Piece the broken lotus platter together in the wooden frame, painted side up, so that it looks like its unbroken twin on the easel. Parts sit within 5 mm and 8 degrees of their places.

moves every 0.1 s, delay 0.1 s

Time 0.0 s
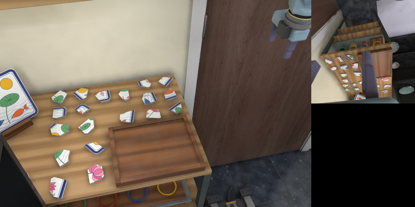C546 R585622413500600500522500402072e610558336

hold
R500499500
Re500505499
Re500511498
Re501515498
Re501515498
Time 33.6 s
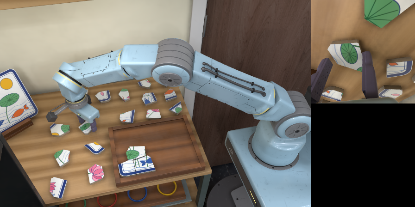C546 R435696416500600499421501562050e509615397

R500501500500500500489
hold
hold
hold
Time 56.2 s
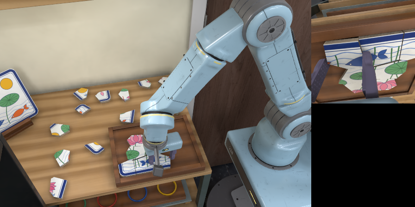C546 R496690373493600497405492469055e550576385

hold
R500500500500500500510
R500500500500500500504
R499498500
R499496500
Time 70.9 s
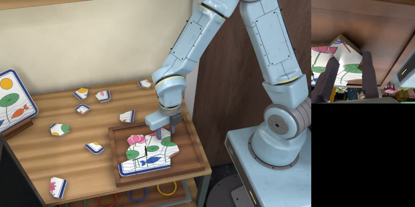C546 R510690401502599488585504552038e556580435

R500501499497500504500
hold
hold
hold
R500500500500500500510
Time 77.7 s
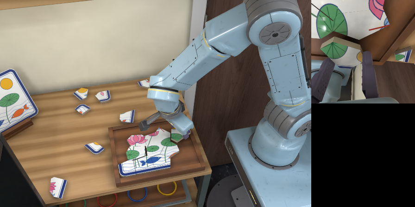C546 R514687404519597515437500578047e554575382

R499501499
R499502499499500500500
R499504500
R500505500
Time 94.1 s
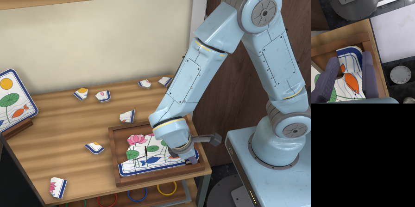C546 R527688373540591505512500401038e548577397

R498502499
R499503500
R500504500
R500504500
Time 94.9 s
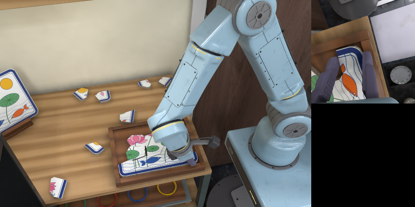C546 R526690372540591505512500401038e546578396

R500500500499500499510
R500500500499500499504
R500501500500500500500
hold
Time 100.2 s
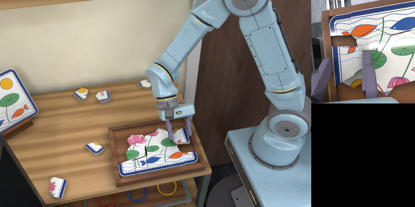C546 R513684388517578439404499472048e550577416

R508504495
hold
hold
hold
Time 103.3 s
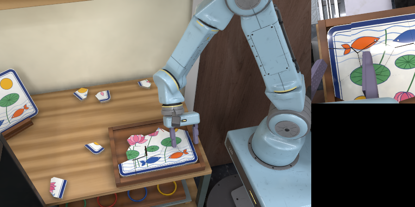C546 R512686384508578438403491477063e551577416

R451494487505533499500
R444497485505538498500
R443500485504540497500
R444500485504539497500
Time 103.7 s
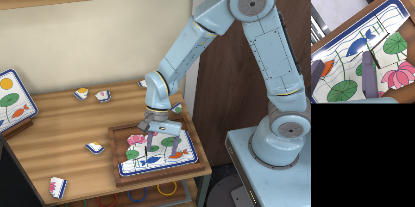C546 R491684378480582446404495528063e550576408

R449500486504536497500
R454500487503532498500
R459500489502528498500
R462500491502527497500
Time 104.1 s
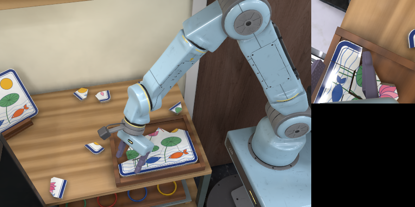C546 R470684373461585466429497571063e544579396

R462500490501526497500
R462500490501526497500
R462501490501526497500
R459502489501528497500
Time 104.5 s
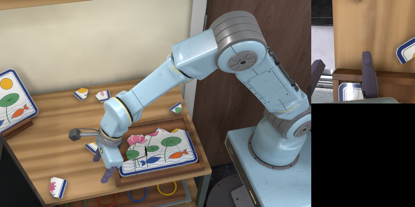C546 R453684369456588483462499593063e539586376

R454503489500531496500
R456507487500530496500
R465513490500525497500
R474517493500518498500
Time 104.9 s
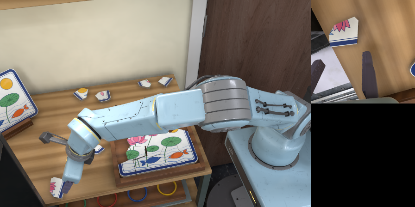C546 R435686364458591502505501600063e531604352

R487516497500509499500
R496511500
R499504501500501501500
hold
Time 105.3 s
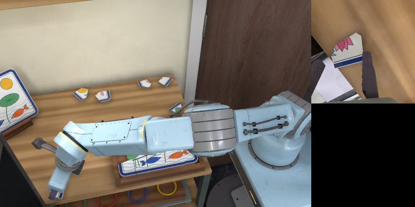C546 R429692362460591506517501598063e525617346

hold
hold
R500505500501499500500
R500510500
R500511500
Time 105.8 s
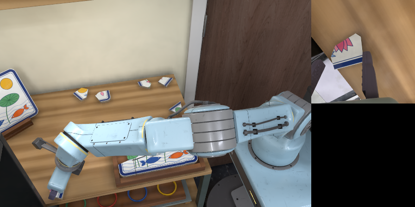C546 R429692363459591507517500598063e525617345

R500508500
hold
R500501500500500500489
hold
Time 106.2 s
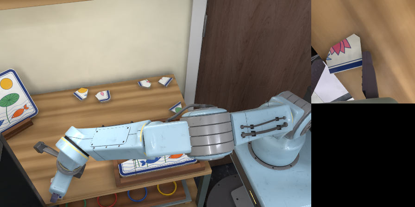C546 R429696362459591507517500599063e524619345

hold
hold
R500499500
R500494500500500500495
R500487500
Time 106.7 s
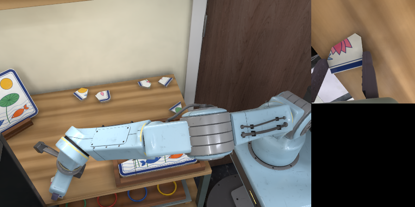C546 R429696362459591507517500599056e524619345

R502479502500498500500
R506476504500495500500
R514477511500488500500
R523484518500479499500
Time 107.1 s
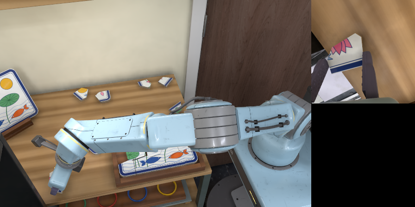C546 R430688363459591506514500599056e527613347

R529491525500472499500
R534497527499469499500e509457559
R536500528499467500500
R536500529500466500500
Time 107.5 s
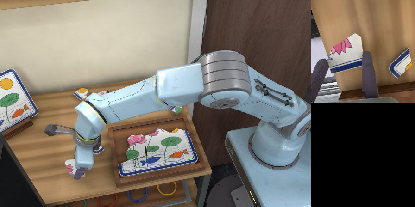C546 R443684373460591490475500597056e532595365

R537500528500465499500
R538500529499464499500
R540500532499463499500
R541500534500461499500
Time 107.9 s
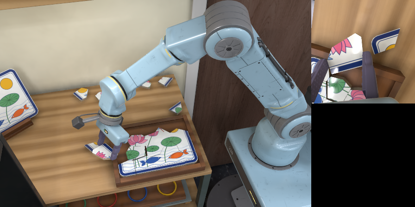C546 R459683385470591472429499571056e536585389

R543501535500459499500
R542503534499461499500
R538506531499465499500
R528507522500473499500
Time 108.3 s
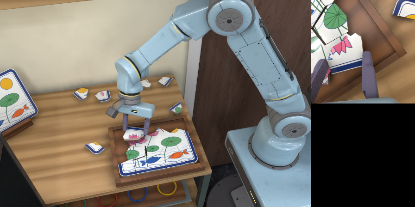C546 R477684400491591460402499519056e540582406

R519507515500482499500
R510505508500491499500
hold
hold
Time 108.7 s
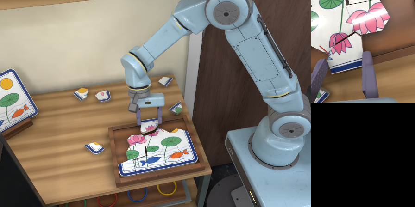C546 R486686407504591459401499490056e540583411

hold
R499502501
R499504501500501499500
R500506501
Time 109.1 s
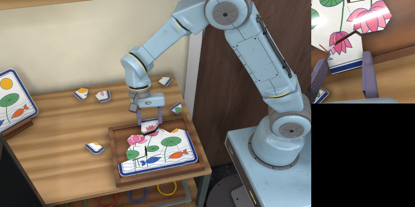C546 R486687407504591459400500490056e540583411

R500505500
R501503498
R501502496
R501502497
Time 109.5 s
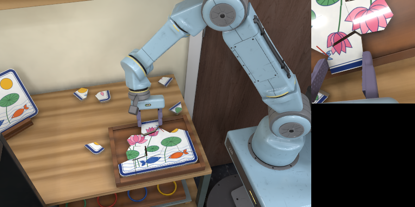C546 R486689406504591459400500491056e539584411

R500504499
R500504500
R500504500
hold
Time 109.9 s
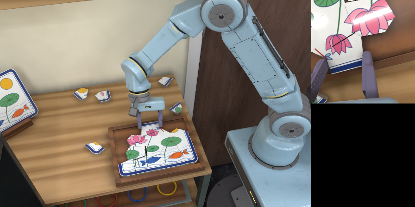C546 R486690406504591459400500491056e538584411

hold
R500501500500500500510
R500501500500500500504
R500500500
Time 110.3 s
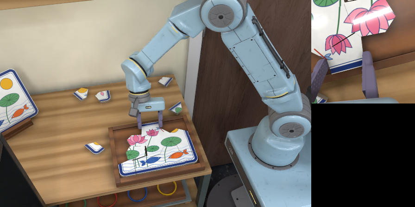C546 R486691406504591459400500491058e538584411

R500498500
R499495500
R493491504502498501500
R486488509504496501500
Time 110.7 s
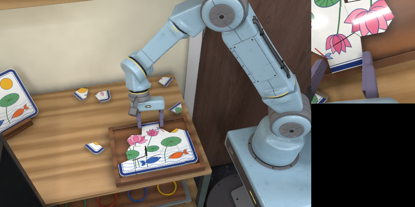C546 R486689406504591459400500490060e538584411

R473488517508492501500
R462491525511488502500
R453496531514485503500
R449499534515484505500
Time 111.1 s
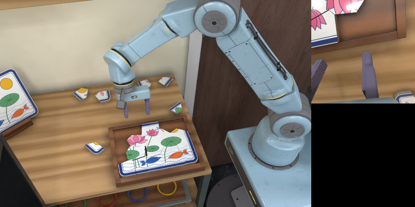C546 R473684415507596472403500476060e534587410

R447500533514484506500
R447500535514484507500
R448501535514484508500
R447501534514483509500
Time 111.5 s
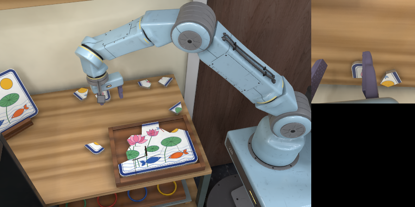C546 R450684430502600495412500453060e522599411

R448503534513484509500
R451506533512485509500
R460511527510487508500
R471516519507491507500
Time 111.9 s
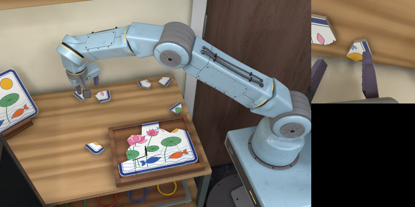C546 R429686444489599513425500434060e511615414

R483516511503495505500
R493513505501498502500
R498507502
R499503500
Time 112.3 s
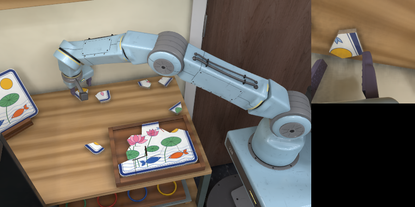C546 R422692448484597516430500429060e507623417

hold
hold
R500505500500500501500
R501509500
R501509500
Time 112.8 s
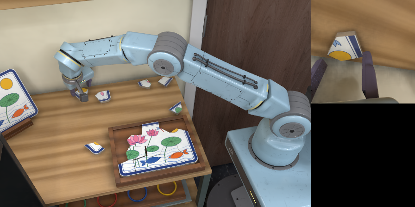C546 R422694448483597516430499429060e507624417

R500507500
hold
R500502500500500500490
R500500500
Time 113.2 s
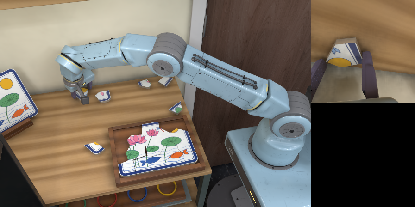C546 R422696449483597516430499429060e506624417

hold
hold
R500499500
R500493500500500500495
R500486500
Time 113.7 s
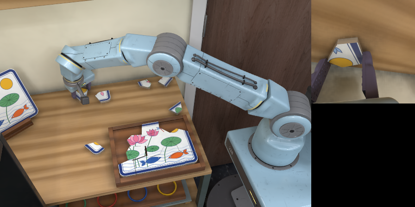C546 R422696448483597516430499429054e507624417

R503478499500502500500
R508475497500506500500
R520478492500514500500
R533485488500523499500
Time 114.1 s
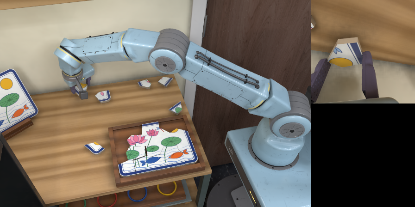C546 R424688448483597517427499432054e509619416

R545492483500532499500
R553498480500538500500
R557500478500541500500
R559500478500542499500
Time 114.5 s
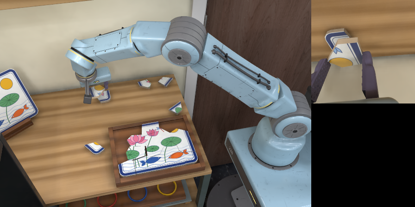C546 R442684441492597522404499471054e517603403

R559500479500542499500
R559500478500542499500
R559500478500542499500e524480477
R557500478500541499500
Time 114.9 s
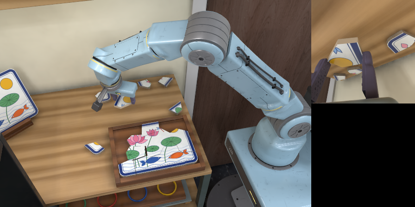C546 R468684431507597522405499533054e527593389

R557500479499541499500
R557501478499541499500
R553503480500538500500
R546505483500533500500
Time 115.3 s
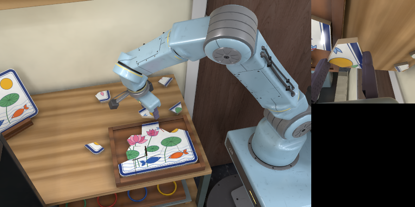C546 R493684422519597513442500582054e538585381

R534507488500524499500
R520507493500515499500
R509504496
R502501499499502500500
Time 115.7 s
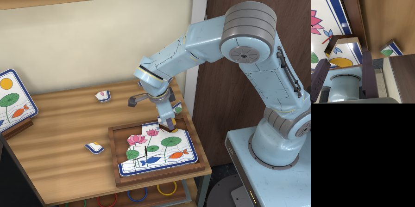C546 R508687416523597506477500597054e544582378

hold
hold
R500501499
R500502499501500500500
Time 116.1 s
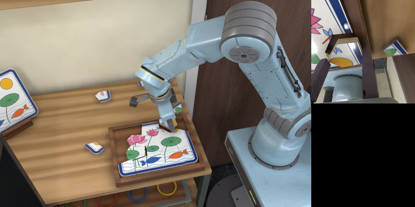C546 R508687416523597504478501598054e544582378

R500504500
R500505500
R499504497
R498502494
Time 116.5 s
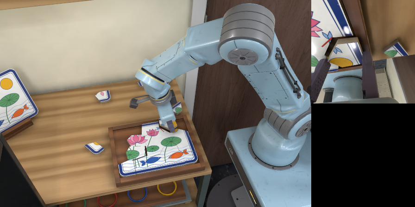C546 R508689416523597505478500598054e543582377

hold
R499501499499500500500
R500504500495500499500
R500505500492500498500
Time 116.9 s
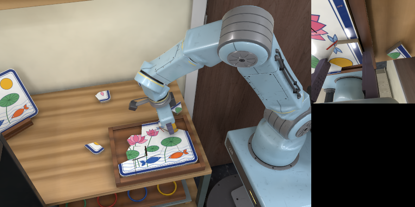C546 R508689414523597505478500598054e542583376

R500503500494500499500
R500501499
hold
hold
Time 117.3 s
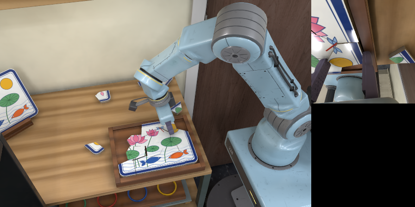C546 R508691414524597497478508597054e540583380

R500500500500500500510
R500500500500500500504
R500499500
R500497501
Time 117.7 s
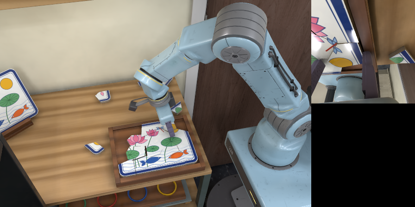C546 R508691414524597497478508597061e540583380

R501493504500497501483
R502489510500492504500
R503489521500485508500
R506490534499475512500
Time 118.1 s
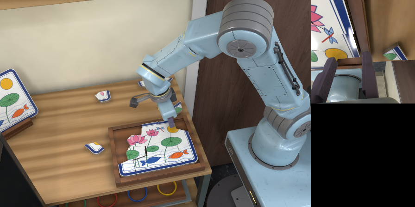C546 R508687417520598499470507595041e543581382

R507496538498472513500
R506504534497475512500
R503511523497482509500
R502511511499491504500
